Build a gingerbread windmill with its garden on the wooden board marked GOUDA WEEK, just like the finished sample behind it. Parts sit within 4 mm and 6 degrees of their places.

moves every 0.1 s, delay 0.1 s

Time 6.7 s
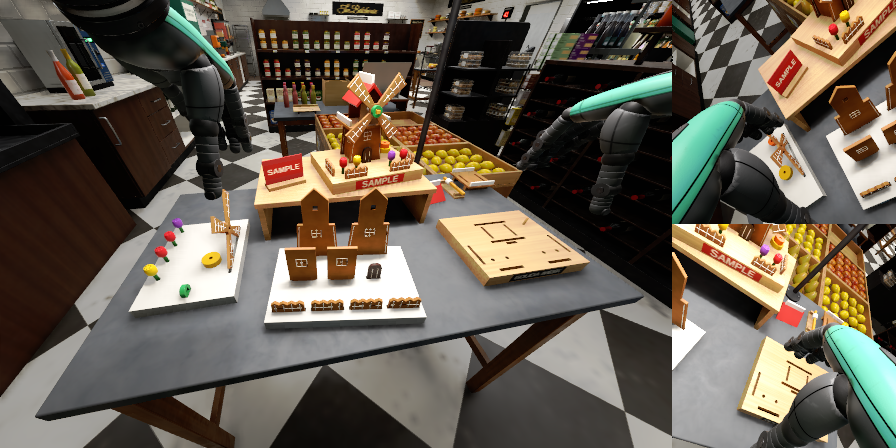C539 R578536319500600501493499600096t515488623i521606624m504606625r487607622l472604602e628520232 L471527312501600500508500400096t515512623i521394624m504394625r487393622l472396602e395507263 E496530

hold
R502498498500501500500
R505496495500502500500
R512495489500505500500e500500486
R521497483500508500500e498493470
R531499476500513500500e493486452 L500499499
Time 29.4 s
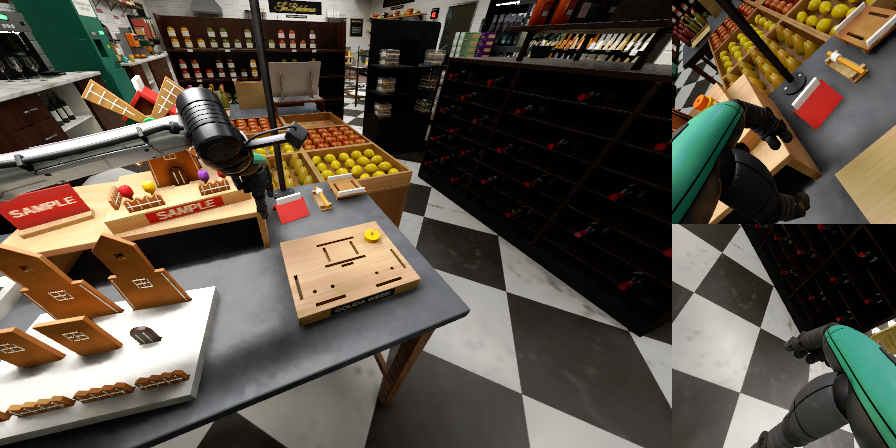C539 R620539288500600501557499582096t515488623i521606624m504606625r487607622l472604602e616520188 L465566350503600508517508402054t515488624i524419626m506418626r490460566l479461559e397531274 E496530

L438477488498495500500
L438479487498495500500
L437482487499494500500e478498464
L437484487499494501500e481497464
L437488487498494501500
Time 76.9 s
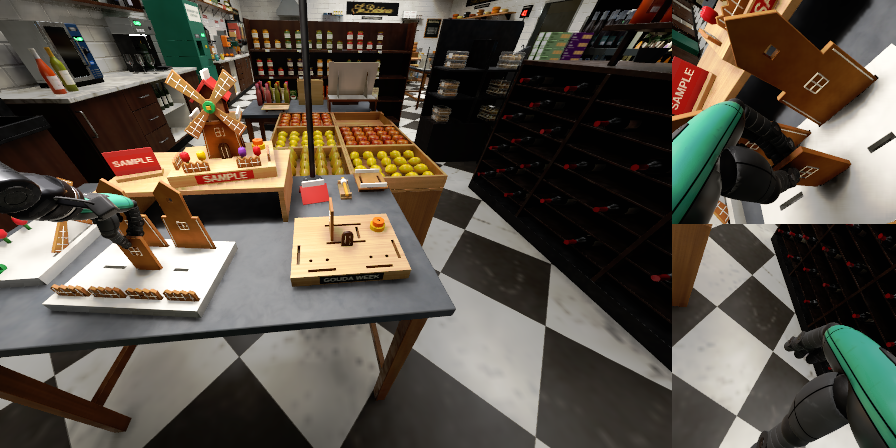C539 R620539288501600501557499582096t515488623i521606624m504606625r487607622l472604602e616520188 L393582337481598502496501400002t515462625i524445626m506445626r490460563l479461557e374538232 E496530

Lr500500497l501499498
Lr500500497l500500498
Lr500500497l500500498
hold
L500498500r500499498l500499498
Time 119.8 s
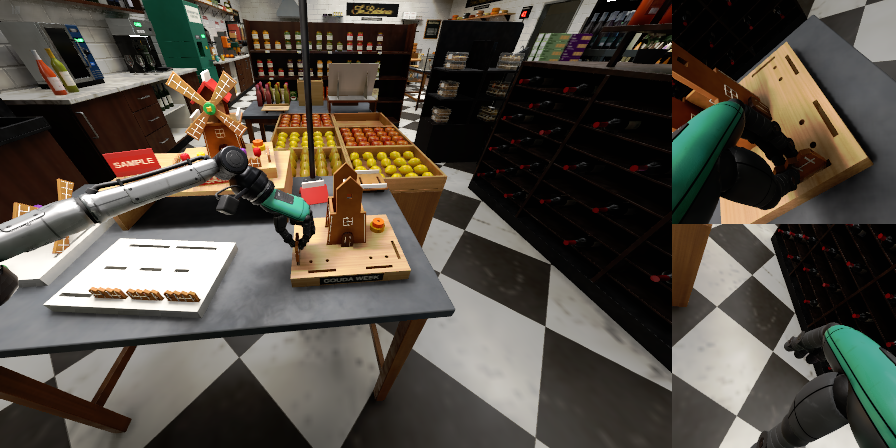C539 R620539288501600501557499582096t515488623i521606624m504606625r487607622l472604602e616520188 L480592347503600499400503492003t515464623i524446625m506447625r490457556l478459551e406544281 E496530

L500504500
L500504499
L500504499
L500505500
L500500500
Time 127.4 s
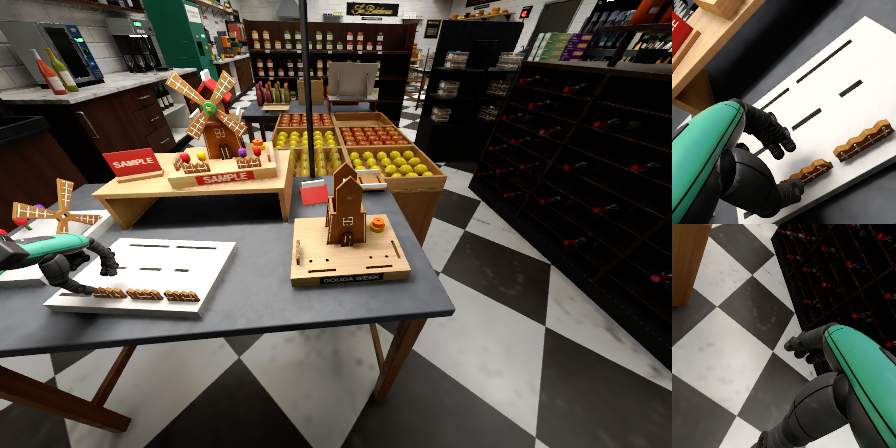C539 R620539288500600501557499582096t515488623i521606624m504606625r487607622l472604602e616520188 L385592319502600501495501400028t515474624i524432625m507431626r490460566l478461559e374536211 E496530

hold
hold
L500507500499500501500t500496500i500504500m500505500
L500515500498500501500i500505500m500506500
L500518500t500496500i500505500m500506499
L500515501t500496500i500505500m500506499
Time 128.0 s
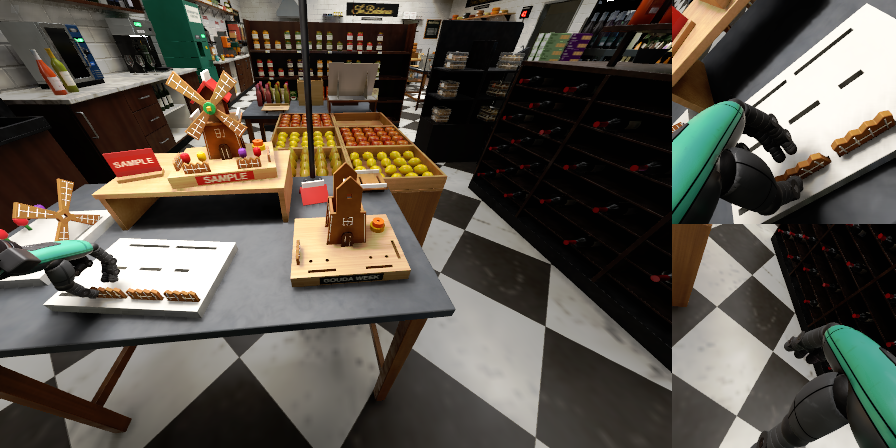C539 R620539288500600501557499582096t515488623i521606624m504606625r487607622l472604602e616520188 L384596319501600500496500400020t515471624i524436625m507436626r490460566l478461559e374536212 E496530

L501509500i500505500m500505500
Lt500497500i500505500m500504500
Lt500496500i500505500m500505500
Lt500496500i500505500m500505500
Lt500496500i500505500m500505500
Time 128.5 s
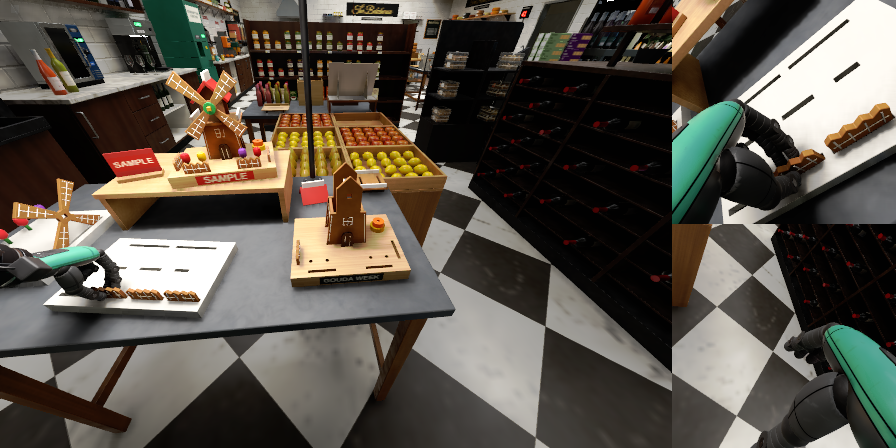C539 R620539288500600501557499582096t515488623i521606624m504606625r487607622l472604602e616520188 L384600319501600499496499400007t515466624i524443626m507444625r490460566l478461559e374537213 E496530

Lt500501500i500506500m500501500
Lt500496499i499502499m499501499
Lt501490497i499502498m499503498r500499498l501499498
Lt501486495i499503497m499505497r500500497
Lt501489496i499504498r500500497l501499497
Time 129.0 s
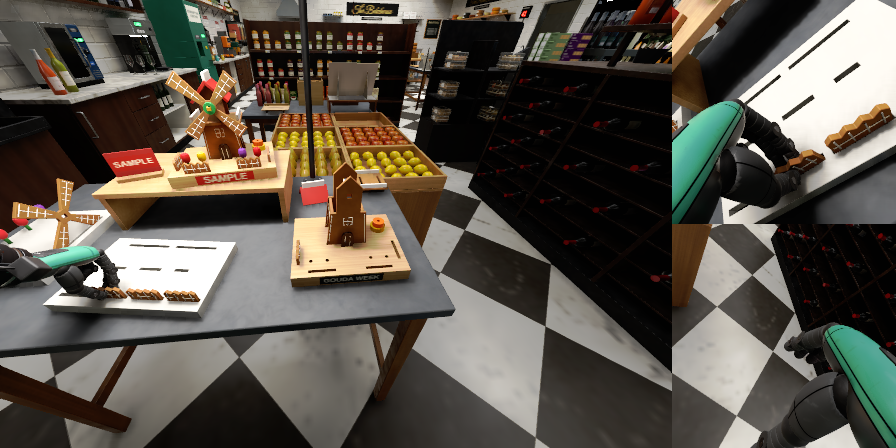C539 R620539288501600501557499582096t515488623i521606624m504606625r487607622l472604602e616520188 L384600319501600500496500400003t515464624i524446625m506446625r490460565l479461558e374537213 E496530

Lt501489497i498506498m500506498r500500497
Lt501490497r500500497l500500498
Li499506498r500500497l500500498
hold
L500498500r500500497l500499498
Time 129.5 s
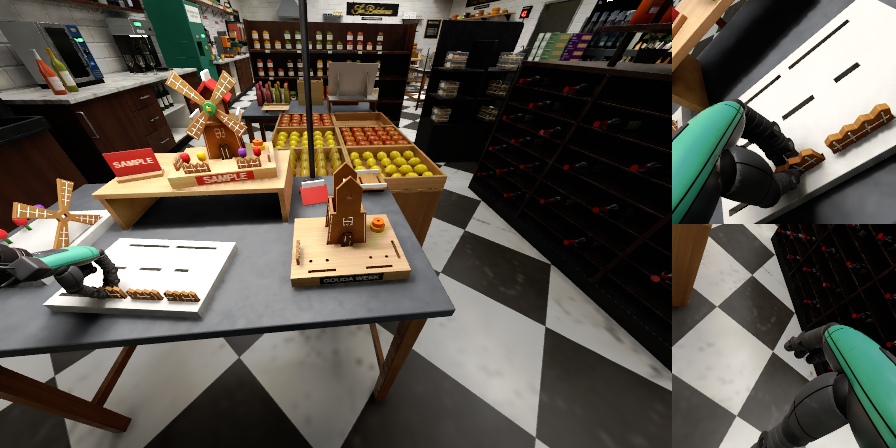C539 R620539288500600501557499582096t515488623i521606624m504606625r487607622l472604602e616520188 L384600319501600500496500400003t515464624i523446625m506446625r490460561l479460555e374537213 E496530

L500490500
L500480500
L501469500m499506497r499499498l500499498
L503463500
L509466500
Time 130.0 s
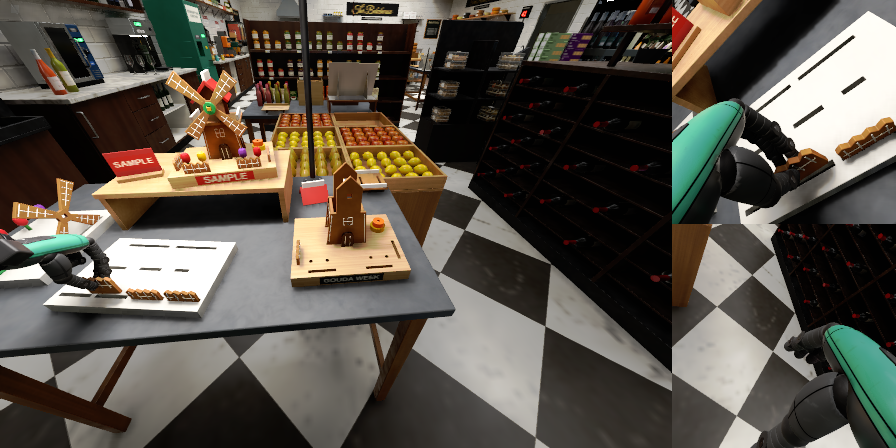C539 R620539288501600501557499582096t515488623i521606624m504606625r487607622l472604602e616520188 L384590319501600500496500400003t515464624i524446625m506446625r490459557l478458552e374536212 E496530

L518473501r500498499
L531483502
L542490503
L553494504500499500500
L560495505500498499500
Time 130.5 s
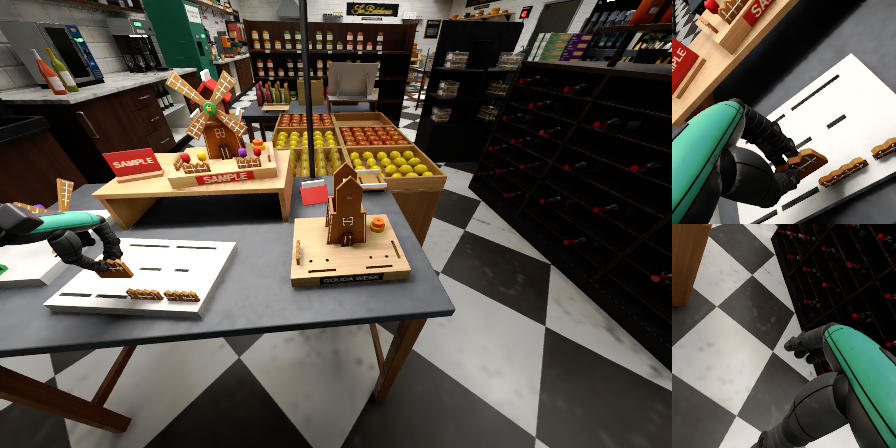C539 R620539288501600501557499582096t515488623i521606624m504606625r487607622l472604602e616520188 L399580320500600500496500400003t515464624i524446625m506447625r490457556l478458551e374535214 E496530

L563496505501498499500
L563498505501497500500e501502538
L563499505501497500500e505500544
L563499505501497500500e508499548
L563503505501497499500e514501553
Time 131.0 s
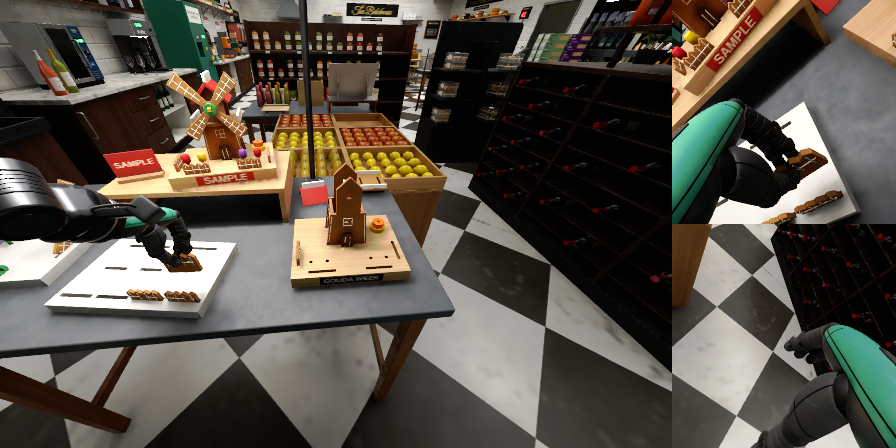C539 R620539288501600501557499582096t515488623i521606624m504606625r487607622l472604602e616520188 L432579323501600501501501400003t515464624i524446625m506447625r490457556l478458551e374537231 E496530

L563503506
L563505507501498500500
L563506508501497500500
L562510509501497500500e539503556
L560512511501498500500e544503551
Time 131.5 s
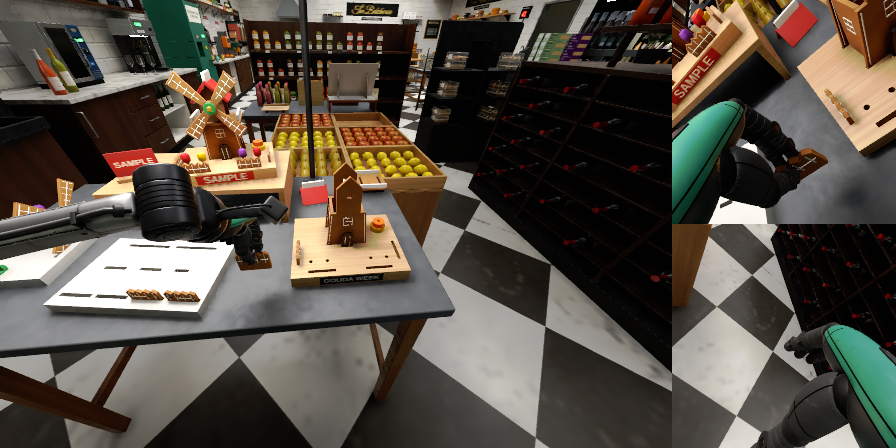C539 R620539288501600501557499582096t515488623i521606624m504606625r487607622l472604602e616520188 L462581326502600502505502400003t515464624i524446625m506447625r490457556l478458551e386538261 E496530

L554512513502498500500e544504543
L548514513e542507534
L539513512501499500500e536507525
L530512510e529506518
L520511507
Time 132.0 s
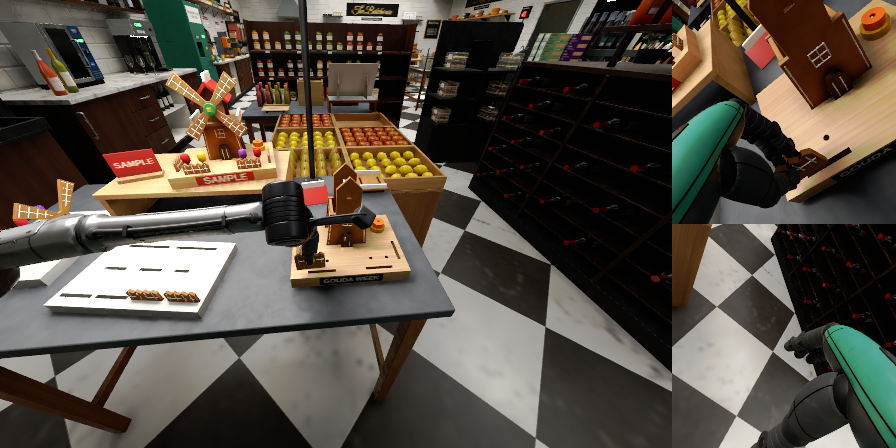C539 R620539288501600501557499582096t515488623i521606624m504606625r487607622l472604602e616520188 L490588333501600504509503400003t515464624i524446625m506447625r490457556l478458551e408541282 E496530

L512509504
L505505502
hold
hold
hold
hold
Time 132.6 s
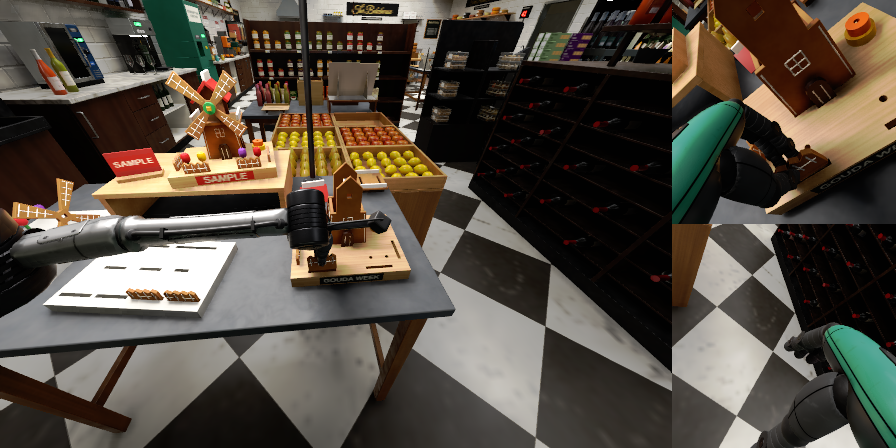C539 R620539288501600501557499582096t515488623i521606624m504606625r487607622l472604602e616520188 L495591335502600504509504400003t515464624i524446625m506447625r490457556l478458551e414542285 E496530

hold
L500501501501501502500
L500503501501501505500
L501504500500501504500
L501504500
L500505500
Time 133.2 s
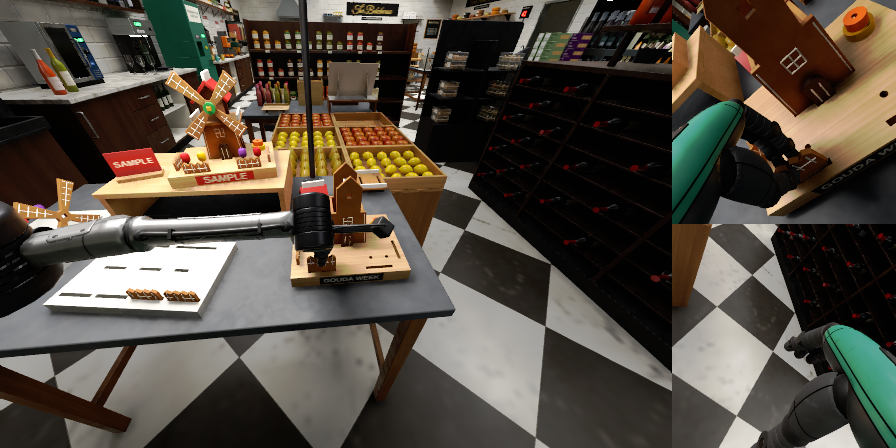C539 R620539288500600501557499582096t515488623i521606624m504606625r487607622l472604602e616520188 L495593335497600504507505400003t515464624i524446625m506447625r490457556l478458551e415542286 E496530

L500504500
L500504499
L500504499
L500505500
L500505500
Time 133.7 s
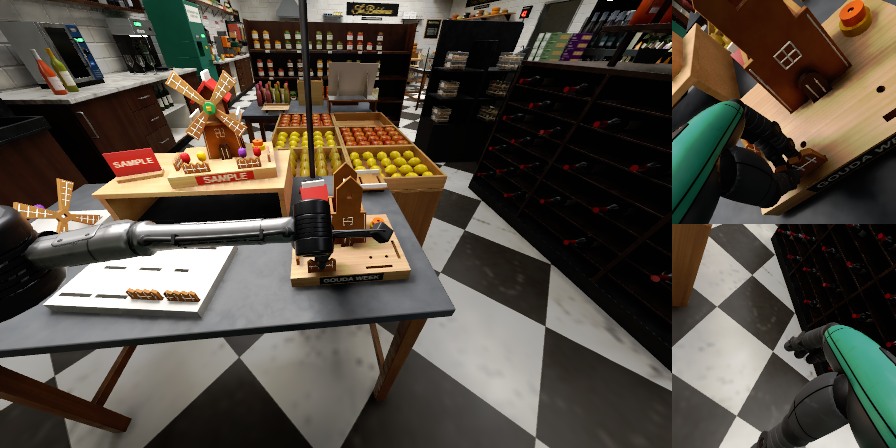C539 R620539288500600501557499582096t515488623i521606624m504606625r487607622l472604602e616520188 L495595335497600504507505400003t515464624i524446625m506447625r490457556l478458551e415543286 E496530

L500505500
L500504500
L500504500
L500504500
Lt500490497m500507496
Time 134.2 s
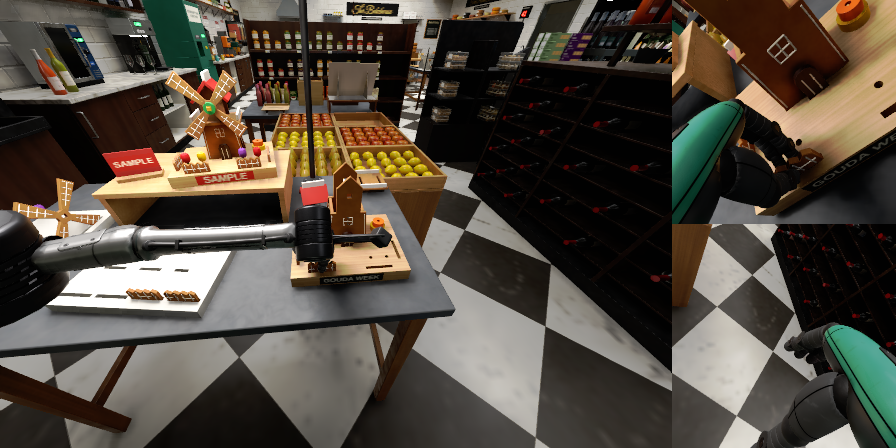C539 R620539288500600501557499582096t515488623i521606624m504606625r487607622l472604602e616520188 L495598335497600504507505400003t515464624i524446625m506447625r490457556l478458551e415545286 E496530

L500500500
hold
L500500500
hold
hold
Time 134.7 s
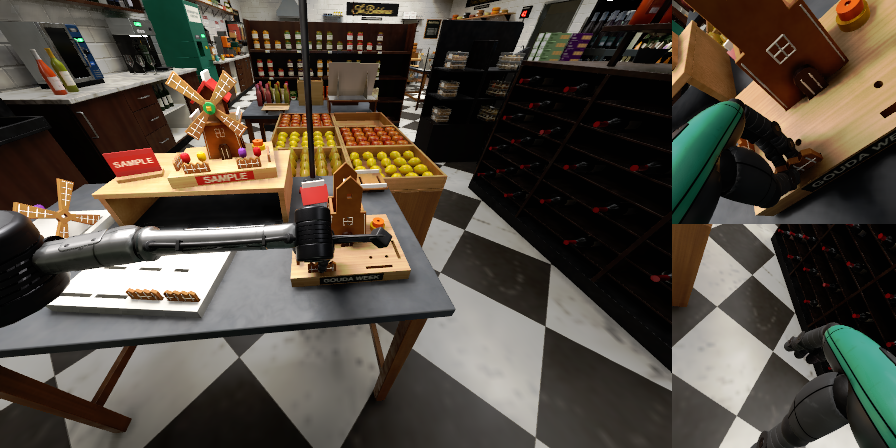C539 R620539288500600501557499582096t515488623i521606624m504606625r487607622l472604602e616520188 L495598335497600504507504400003t515464624i524446625m506447625r490457556l478458551e415545286 E496530

hold
Lt500492498i499504499m500504498
Lt500498500i500501500m500501500
Lt500501500i500499500m500499500
Lt500501500i500499500m500499500
Lt500502500i500498500m500498500
Lt500502500i500497500m500498500
Lt500504500i500494500m500493500r500501502l500501501
Lt500503500i500494500r500501504l501502503
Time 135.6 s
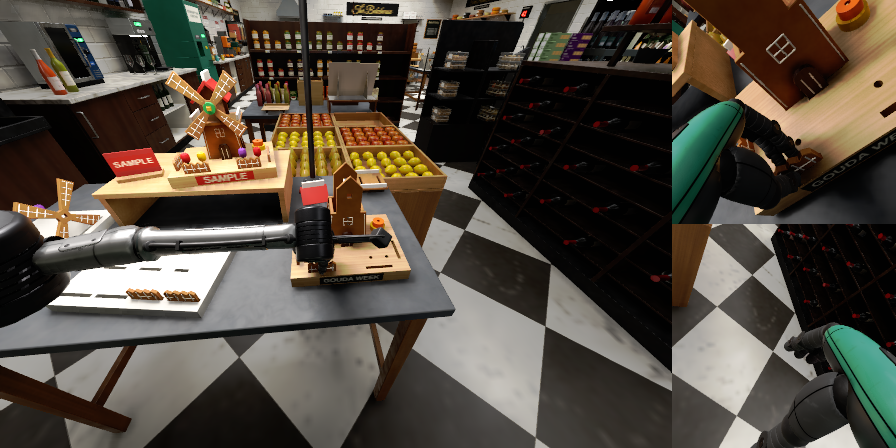C539 R620539288500600501557499582096t515488623i521606624m504606625r487607622l472604602e616520188 L495598335497600504507504400008t515467625i524444626m506444625r490457556l478458551e415545286 E496530

Lt500501500l501503504
Lr500501506l500501505
hold
Lr500500503l501501502
Lr500500502l501500502
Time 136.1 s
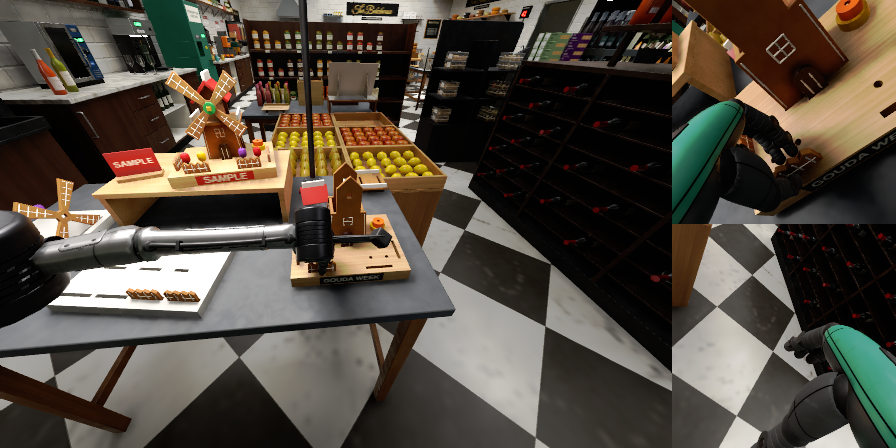C539 R620539288500600501557499582096t515488623i521606624m504606625r487607622l472604602e616520188 L495598335497600504507504400016t515469625i524438626m506438625r490459563l478461557e415545286 E496530

Lr500500502
hold
L500497500t500502500i500497500m500497500l500500501
L499489500t500506500i500494500m500494500
L497481499
L490478498
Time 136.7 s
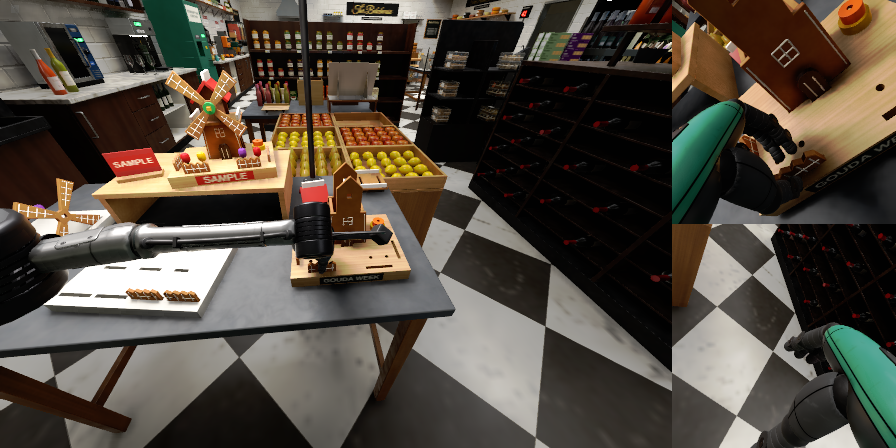C539 R620539288500600501557499582096t515488623i521606624m504606625r487607622l472604602e616520188 L495595335497600504507505400024t515473625i524434626m506434625r490459565l479461559e415544286 E496530

L480479497
L464481496499501500500
L450484494499502499500e456491470
L440487491499502499500e450492460
L436490490499503499500e451494452
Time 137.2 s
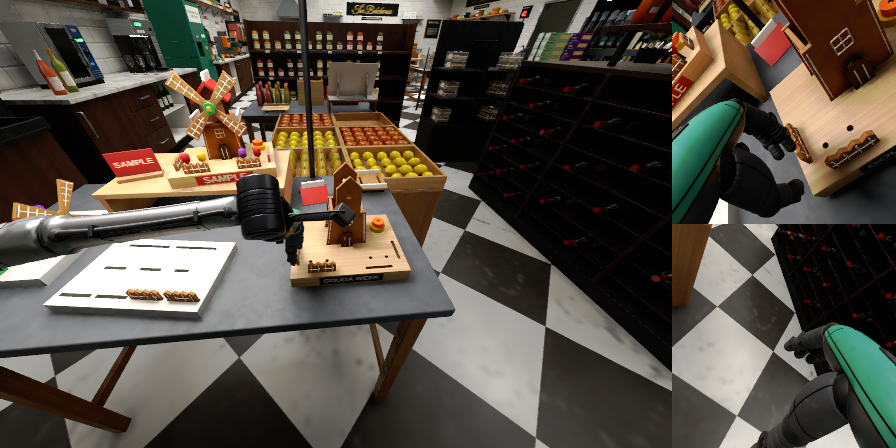C539 R620539288500600501557499582096t515488623i521606624m504606625r487607622l472604602e616520188 L481586333498600504506504400028t515475625i524432626m506432625r490459565l479461559e402540278 E496530

L435495489498503499500e453497445
L436496489498503499500e459497441
L436499488498503499500e466498438
L435501488499503499500
L435505487499503499500
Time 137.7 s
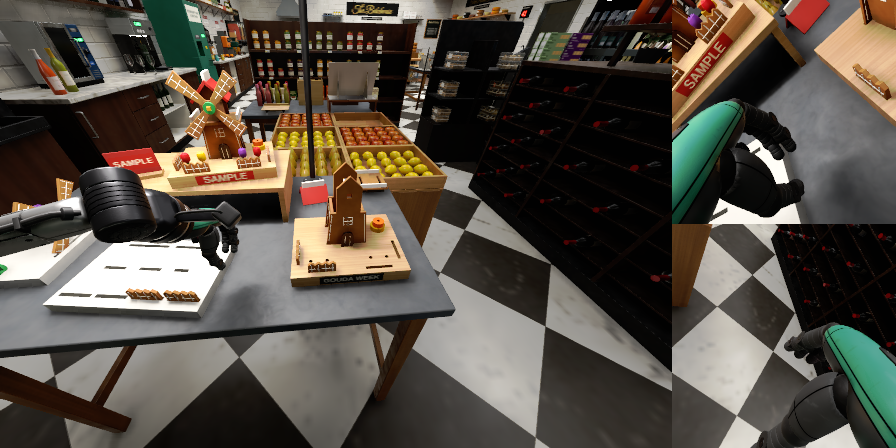C539 R620539288500600501557499582096t515488623i521606624m504606625r487607622l472604602e616520188 L444583327500600502500502400028t515475625i524432626m506432625r490459565l479461559e380538249 E496530

L437508487499503499500
L441511488499502499500
L446514489
L455513490499501500500
L464512492
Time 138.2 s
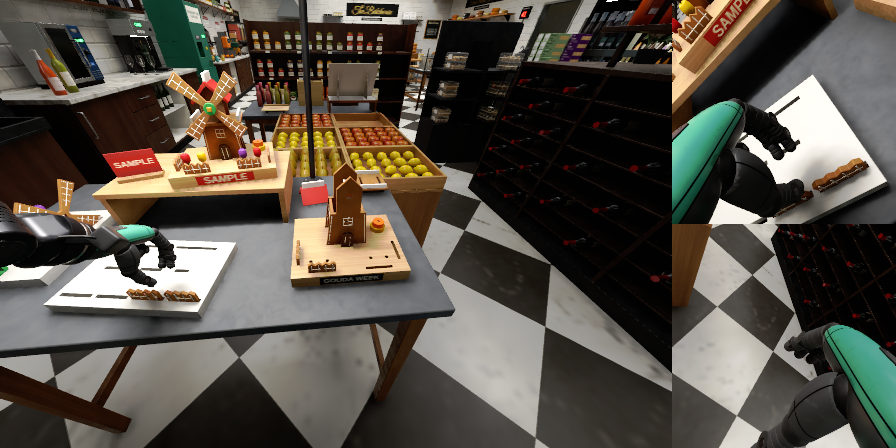C539 R620539288500600501557499582096t515488623i521606624m504606625r487607622l472604602e616520188 L413588321501600501496501400028t515475625i524432626m506432625r490459565l479461559e373537221 E496530

L475510494
L484509496
L492505498
L498501500
hold
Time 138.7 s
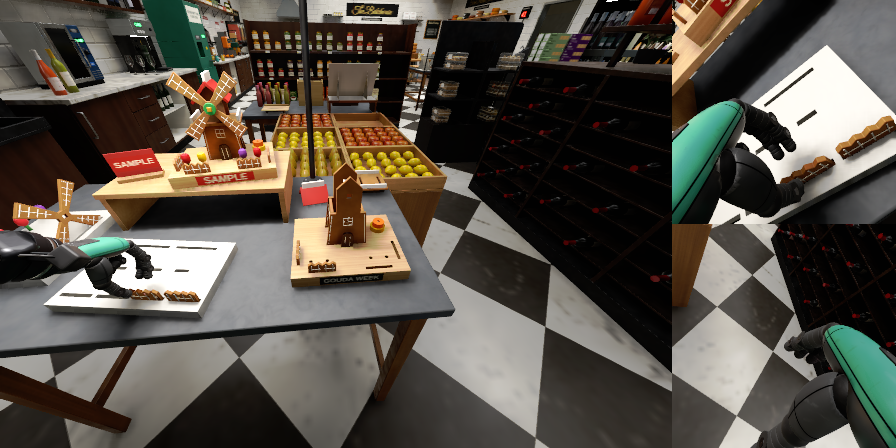C539 R620539288500600501557499582096t515488623i521606624m504606625r487607622l472604602e616520188 L403593318501600501495501400028t515475625i524432626m506432625r490459565l479461559e374536214 E496530

hold
L501508500499500500500t500495500i500504500m500504500
L501516500498500500500t500493500i500506500m500505500
L501518500i500506500m500505500
L500515501t500495500i500506500m500505500
L500509500t500495500i500506500m500505500
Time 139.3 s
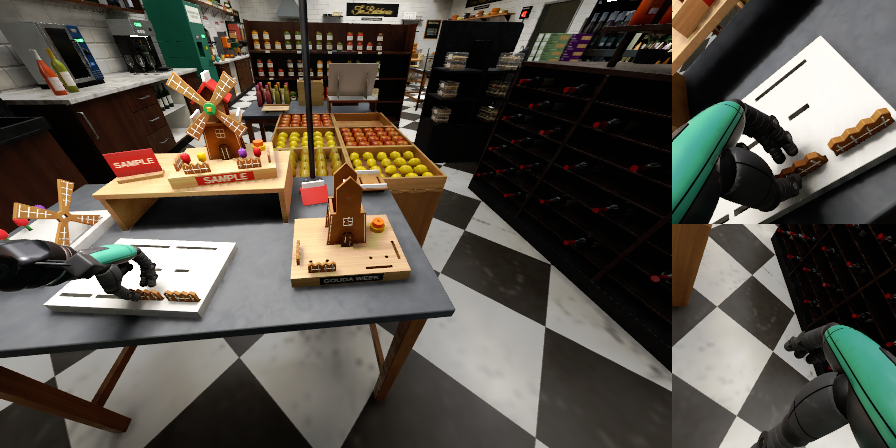C539 R620539288501600501557499582096t515488623i521606624m504606625r487607622l472604602e616520188 L404598319501600499495499400016t515468625i524438626m506437625r490459565l479461559e374537216 E496530

Lt500495500i500506500m500505500
Lt500495500i499506500m500505500
Lt500495500i499506500m500506500
Lt500500499i500502499m500506499
Lt500496499i500504499m500501499
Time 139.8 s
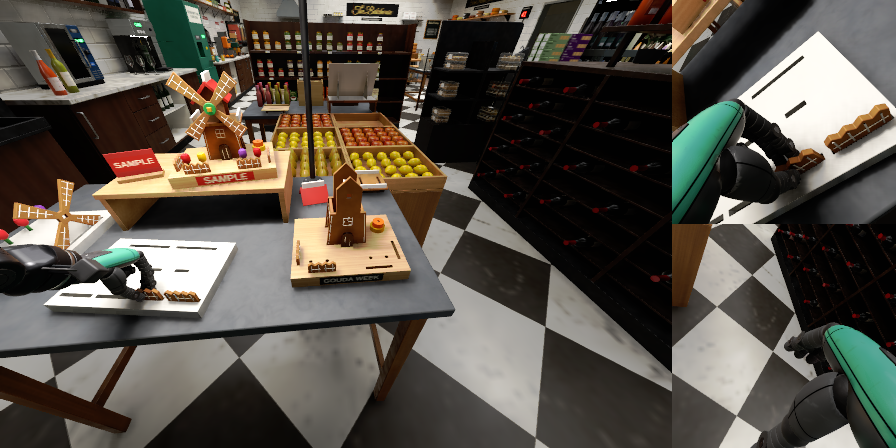C539 R620539288500600501557499582096t515488623i521606624m504606625r487607622l472604602e616520188 L404600319501600499495499400004t515464625i524445627m506445626r490459565l479461559e373537216 E496530

Lt501490497i499504498m500501498l500500499
Lt502485496i498506498m500503498r500500497l500500497
Lt502485495i498507497m499505497l501500497
Lr500500497
Lt501487496r500500497l501499498
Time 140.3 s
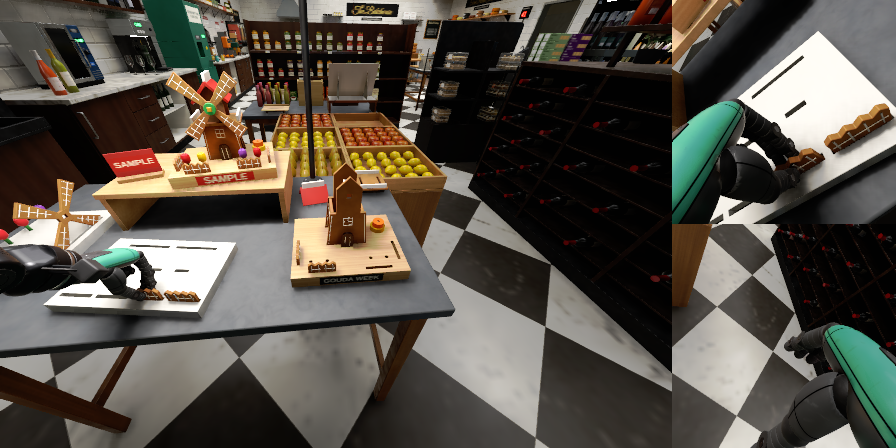C539 R620539288501600501557499582096t515488623i521606624m504606625r487607622l472604602e616520188 L404600319501600499496499400002t515462625i524445626m506445625r490459563l479461557e374537216 E496530

Li498508497m500505498l501499498
Lr500500497l500500498
Ll500500498
L500498500r500499497l500500498
L500490500
L500480500l500499498
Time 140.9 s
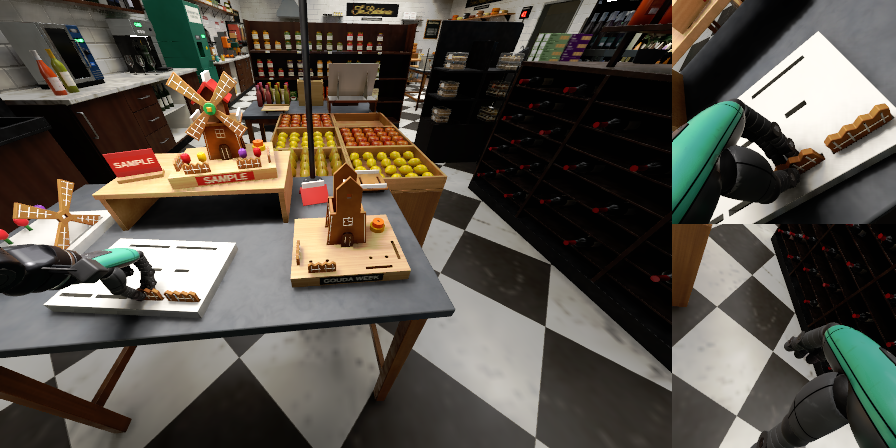C539 R620539288501600501557499582096t515488623i521606624m504606625r487607622l472604602e616520188 L404600319501600499496499400002t515462625i524445626m506445625r490459559l479460553e374537216 E496530

L501469500r499499498
L504462501
L513464502500499500500
L523473503
L536482504500499500500
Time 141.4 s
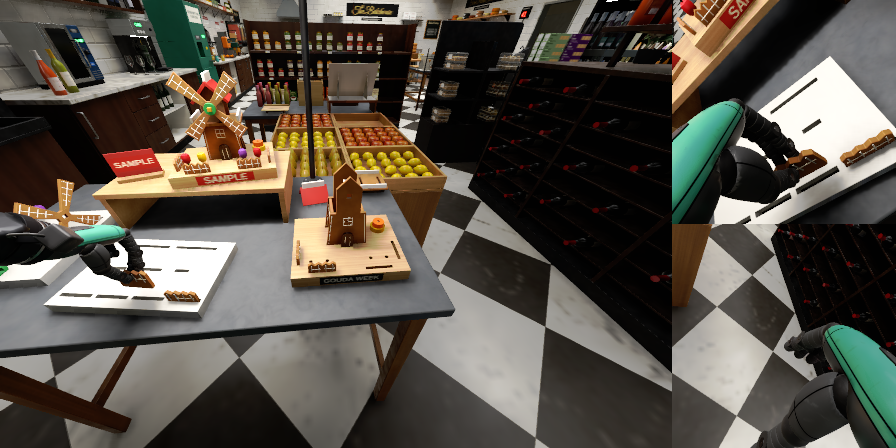C539 R620539288501600501557499582096t515488623i521606624m504606625r487607622l472604602e616520188 L406584319501600499496499400002t514462625i524446626m506445625r490458556l478459551e374536216 E496530

L547488506501499500500
L556491507501498500500
L561493507500498500500e504500546
L563493508501498500500
L562493508501498500500
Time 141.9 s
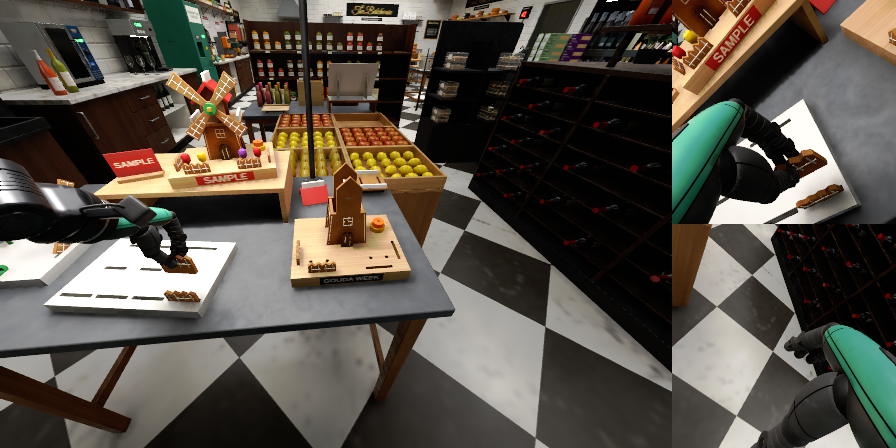C539 R620539288501600501557499582096t515488623i521606624m504606625r487607622l472604602e616520188 L431578322501600500499500400002t514462625i524446626m506445625r490458556l478459551e375537232 E496530

L563494507501498499500
L563495507501497500500
L563496507501497500500e536495559
L563497507501498500500e540494554
L562499507501498500500e546495550
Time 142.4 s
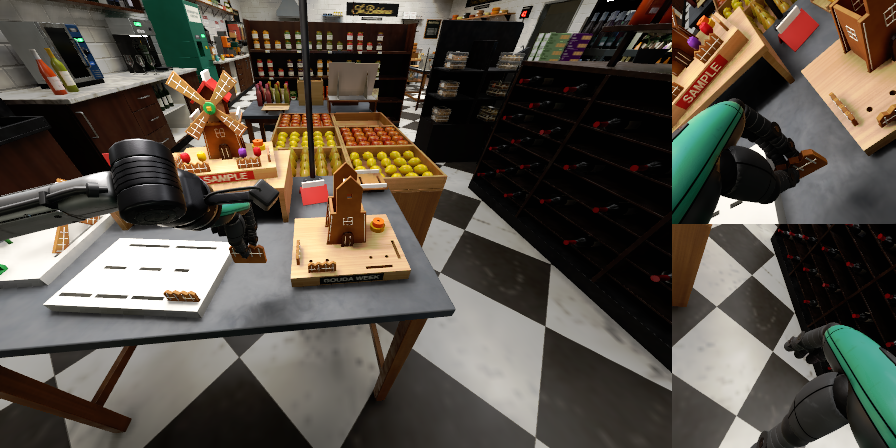C539 R620539288501600501557499582096t515488623i521606624m504606625r487607622l472604602e616520188 L464575326502600502504502400002t514462625i524446626m506445625r490458556l478459551e387536262 E496530

L562502508501498500500e551498546
L562507509501498500500e553500540
L561510511502499499500e557502534
L560514512502499499500e556505527
L558518512501499500500e557508522
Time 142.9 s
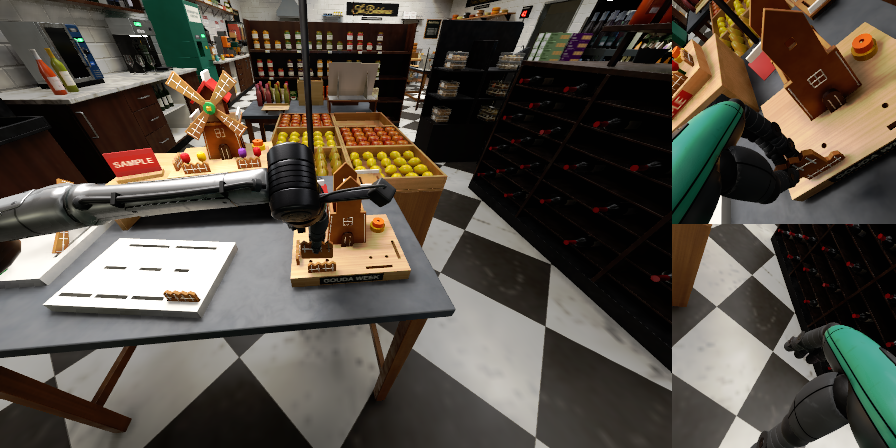C539 R620539288501600501557499582096t515488623i521606624m504606625r487607622l472604602e616520188 L496577330502600503507503400002t514462625i524446626m506445625r490458556l478459551e414535285 E496530

L553519512501499500500e552508515
L546520511501499499500e546509510
L537518510
L529517508
L519512507501500500500
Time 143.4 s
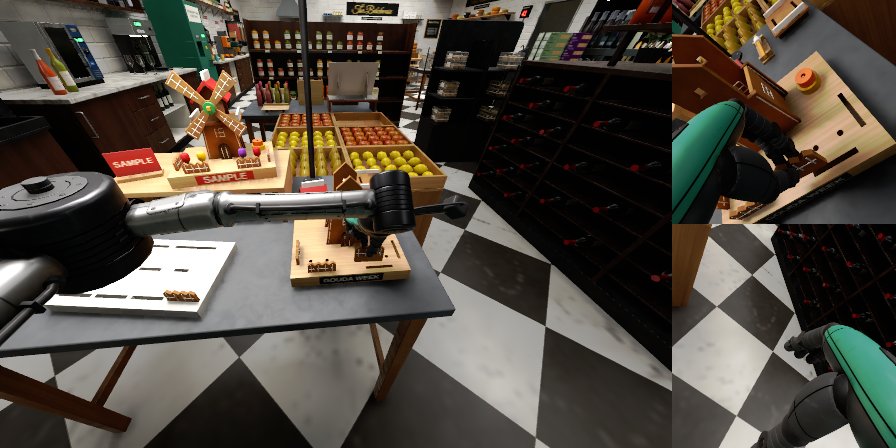C539 R620539288501600501557499582096t515488623i521606624m504606625r487607622l472604602e616520188 L523587336502600503509503400002t514462625i524446626m506445625r490458556l478459551e440539293 E496530

L512510504
L505506502
hold
Lt503487496r500499500l500499500
hold
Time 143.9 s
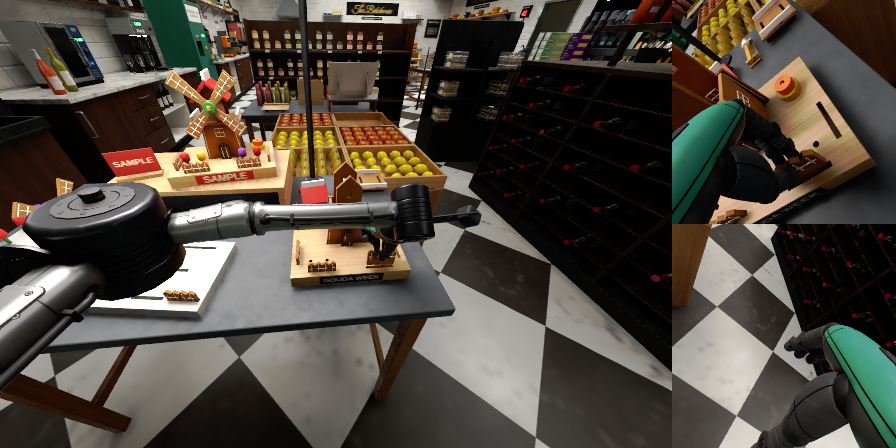C539 R620539288501600501557499582096t515488623i521606624m504606625r487607622l472604602e616520188 L529591338502600504510504401002t514462625i524446626m506445625r490458556l478459551e446541293 E496530

hold
L500502499500498499500
L500504499499496499500
L500504500499496500500
L500503500
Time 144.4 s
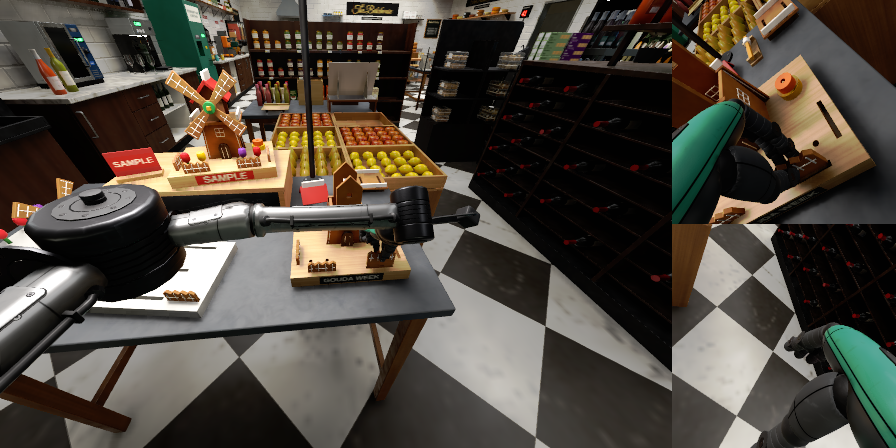C539 R620539288500600501557499582096t515488623i521606624m504606625r487607622l472604602e616520188 L529592338503600503512503401002t515462625i524446626m506445625r490457556l478458551e447542293 E496530

L500504500
L500505500
L500504500
L500504500
L500504500
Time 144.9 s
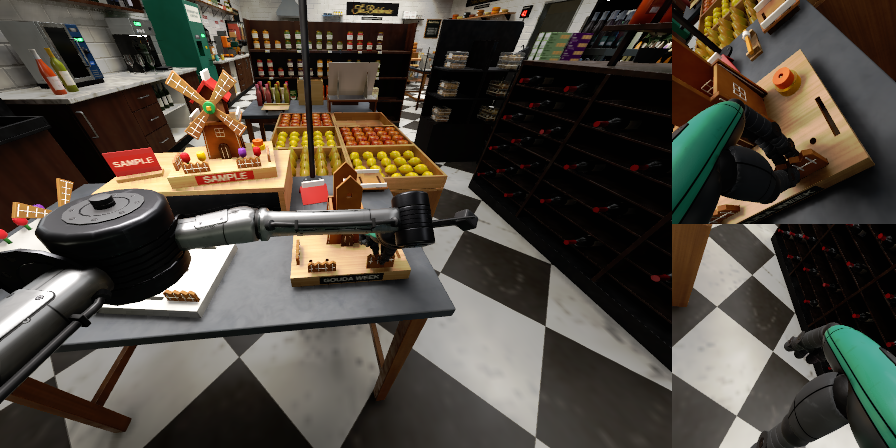C539 R620539288500600501557499582096t515488623i521606624m504606625r487607622l472604602e616520188 L529594338502600503514503401002t515462625i524446626m506445625r490457556l478458551e448543293 E496530

L500504500
L500504500
L500505500
L500505500
L500504500
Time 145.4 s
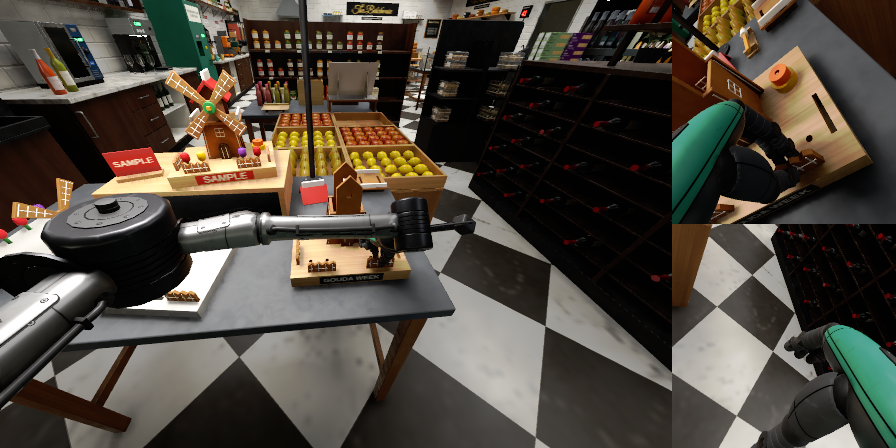C539 R620539288500600501557499582096t515488623i521606624m504606625r487607622l472604602e616520188 L529596338502600503514503401002t515462625i524446626m506445625r490457556l478458551e448544293 E496530

hold
L500500500
hold
hold
hold
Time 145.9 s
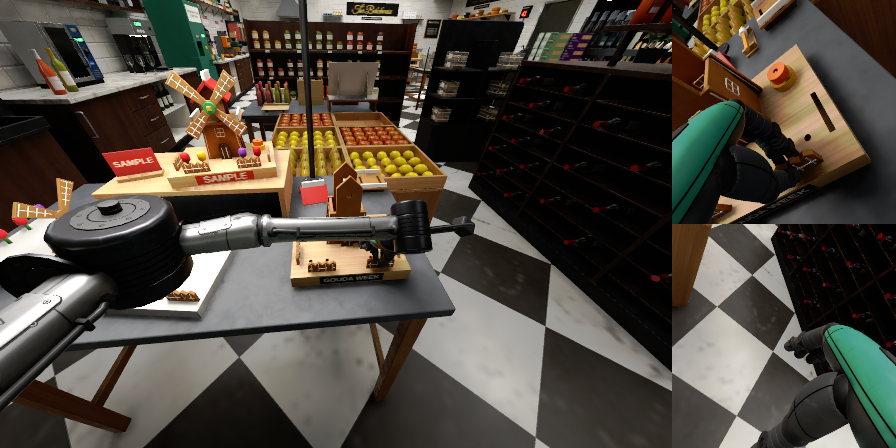C539 R620539288500600501557499582096t515488623i521606624m504606625r487607622l472604602e616520188 L529597338502600503514503401002t515462625i524446626m506445625r490457556l478458551e448545293 E496530

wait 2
Lt501490497i499505499m500504499
Lt500497499i500501499m500501499
Lt500501500i500499500m500499500
Lt500501500i500499500m500499500
Lt500502500i500498500m500498500
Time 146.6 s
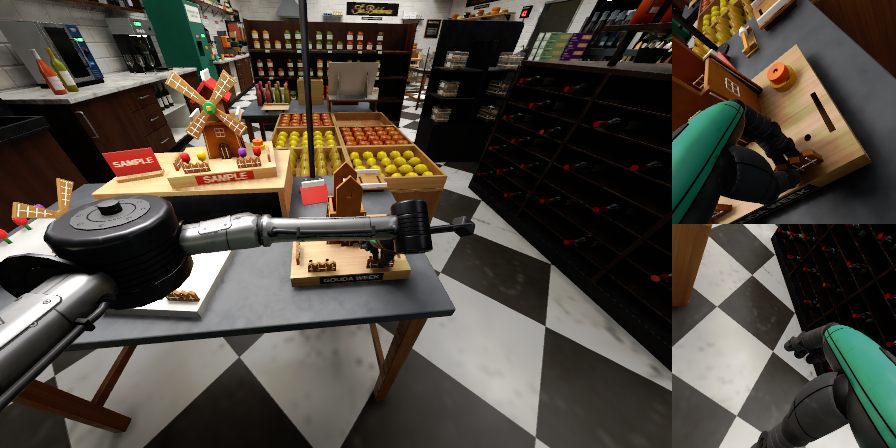C539 R620539288500600501557499582096t515488623i521606624m504606625r487607622l472604602e616520188 L529597338502600503514503401005t514464625i524445626m507444625r490457556l478458551e448545293 E496530

Lt500502500i500498500m500497500
Lt501506500i500493500m500494500r500501502l500501501
Lt501504500l501502503
Lr500502506l501502506
Lr500501504
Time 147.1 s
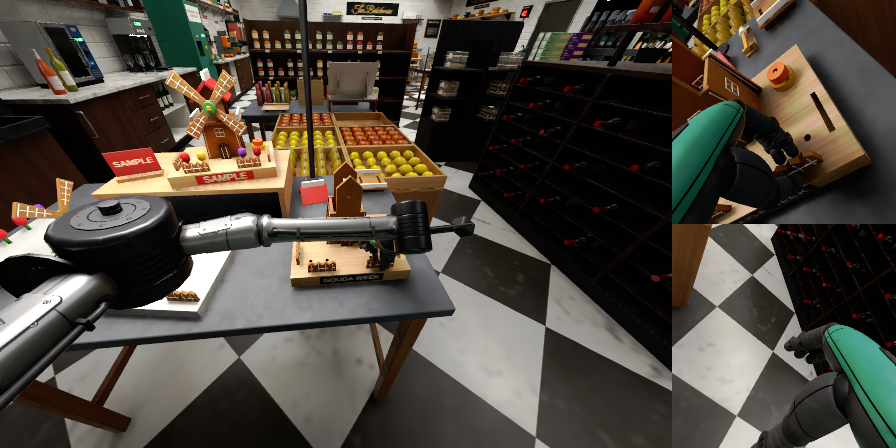C539 R620539288500600501557499582096t515488623i521606624m504606625r487607622l472604602e616520188 L529597338502600503514503401017t515469625i524438626m507438625r490458558l478460553e448545293 E496530

Li500500499
Lr500500502l500500502
hold
Lt500499499r500500502l500500502
Lr500500502
L499497500t500503500i500497501m500497500r500500502
L499489500t500506500i500494500m500494500
L497482499r500501501
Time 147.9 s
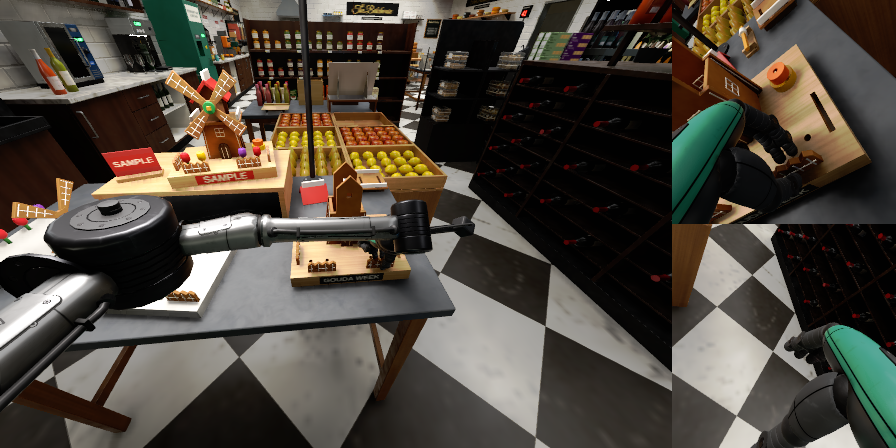C539 R620539288500600501557499582096t515488623i521606624m504606625r487607622l472604602e616520188 L529597338502600503514503401017t515469624i524437625m507437626r490459565l478461559e448544293 E496530

L490479498
L480479497
L464480495
L451482493499501501500e452490494
L441486491499502503500e445490489
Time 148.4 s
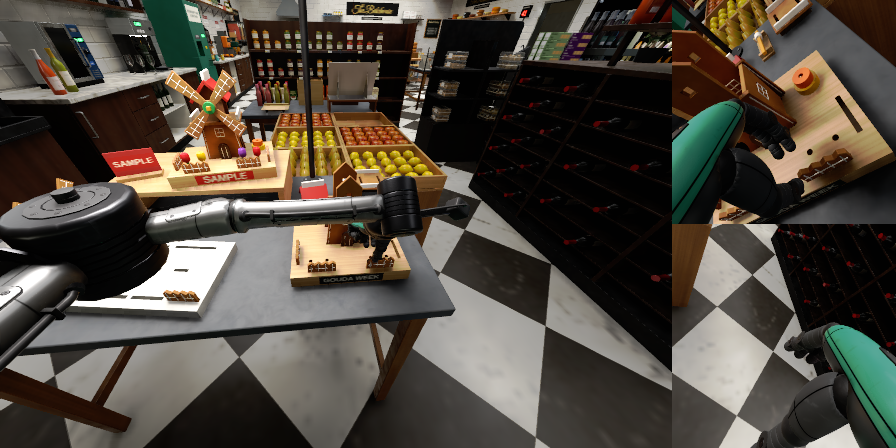C539 R620539288500600501557499582096t515488623i521606624m504606625r487607622l472604602e616520188 L520587337502600503514503401028t515474624i524431625m507431626r490460566l478461559e438541293 E496530

L437490488499503504500e442492483
L435494486498504505500e442495477
L435497485498504505500e442496471
L436500484498504505500e445497466
L436502484498504506500e448498461
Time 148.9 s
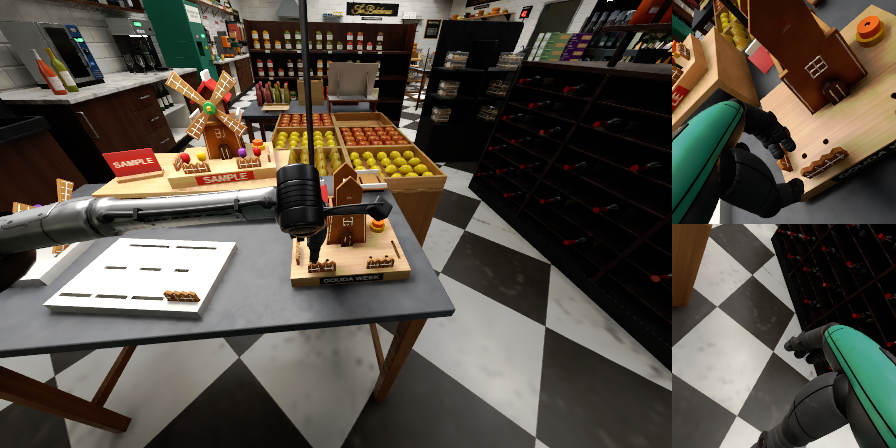C539 R620539288500600501557499582096t515488623i521606624m504606625r487607622l472604602e616520188 L488582331496600503508503400028t515474624i524431625m507431626r490460566l478461559e409537283 E496530

L436503484498504506500e451499455
L436504484498504506500e455500450
L436507484498504505500e460501445
L437509486499504505500e466502442
L441512489499503504500
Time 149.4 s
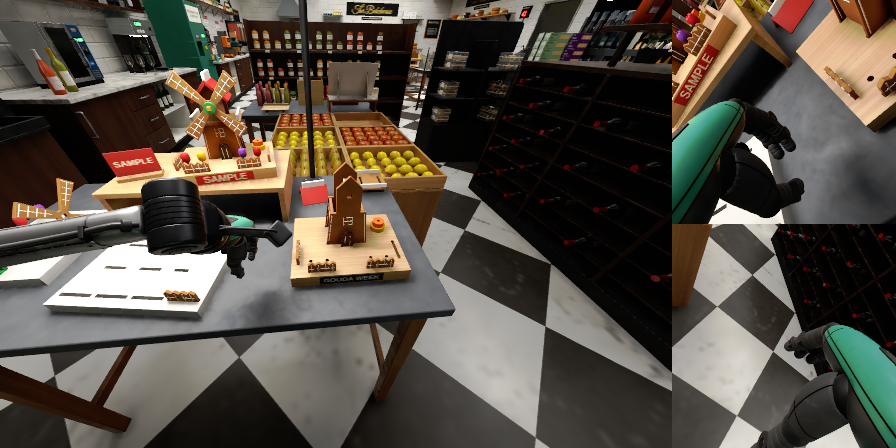C539 R620539288500600501557499582096t515488623i521606624m504606625r487607622l472604602e616520188 L454584322486599502500502400028t515474624i524431625m507431626r490460566l478461559e384537258 E496530

L446513491499503503500
L454512493500502503500
L463511495500501502500
L474509497
L483507498
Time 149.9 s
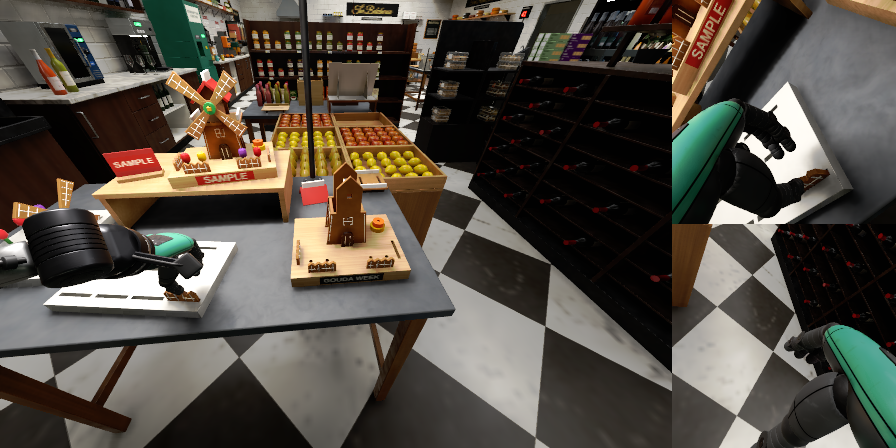C539 R620539288500600501557499582096t515488623i521606624m504606625r487607622l472604602e616520188 L428591318481598502496501400028t515474624i524431625m507431626r490460566l478461559e375538233 E496530

L492504499
hold
hold
L500501500t500499500m500501500
L500508500499500500500t500495500i500504500m500506500
